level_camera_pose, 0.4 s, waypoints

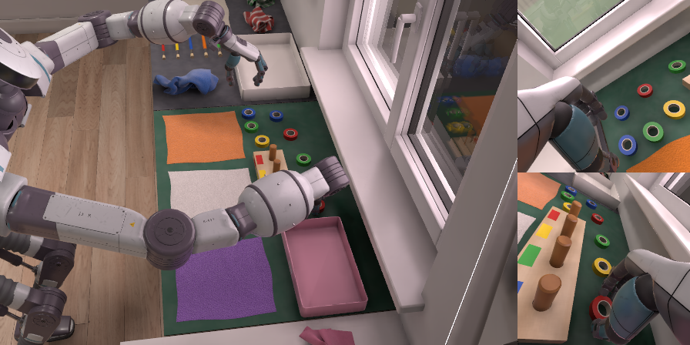R 225 1265 1205, 0 100 0, 18 0 98, 39, tips 21 27 153, 30 87 155, 6 86 154. L 1 1140 1638, -1 100 0, -99 -1 -17, 62, tips 21 -16 153, 30 -99 155, 5 -99 155. Base. Camera 1287, 3 69 72, 100 -4 0
R556816551500600500518500598039t500500500i500500500m500500500 L500785660499600500401499483062t500500500i500500500m500500500 B500500500

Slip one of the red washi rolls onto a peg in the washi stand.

R555805552500600500521500598024t501515497i500490498m500495499
